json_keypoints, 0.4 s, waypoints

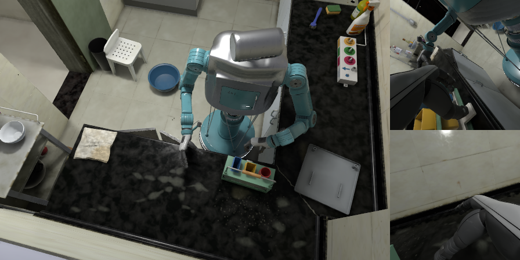R 491 -174 135, 58 66 -47, 81 -55 22, 96, tips 15 -12 123, 21 106 124, 4 106 125. L 363 137 110, 22 -3 -98, 7 100 -2, 48, tips 15 -15 124, 21 -78 126, 4 -79 125. Base. Camera 898 -67 1449, -40 -10 -91, -21 98 -1
{"right": {"points": [421.6, -254.2, 191.2, 444.6, -142.7, 121.9, 538.2, -206.1, 148.0], "thumb": [15.0, -12.0, 123.1], "index": [21.2, 105.6, 124.3], "middle": [4.0, 106.3, 125.3]}, "left": {"points": [336.4, 140.8, 227.5, 364.9, 171.0, 109.8, 360.1, 102.8, 111.0], "thumb": [15.4, -15.0, 124.3], "index": [21.2, -78.3, 125.6], "middle": [4.4, -78.5, 125.1]}, "base": [0.0, 0.0, 0.000]}

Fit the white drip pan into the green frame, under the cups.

{"right": {"points": [421.7, -254.1, 191.6, 444.7, -142.7, 122.3, 538.3, -206.1, 148.4]}, "left": {"points": [336.5, 141.2, 241.5, 365.2, 171.0, 123.8, 359.8, 102.8, 125.1], "thumb": [15.3, -15.4, 124.3], "index": [21.1, -79.2, 125.6], "middle": [4.5, -79.0, 125.0]}, "base": [0.0, -0.2, 0.000]}
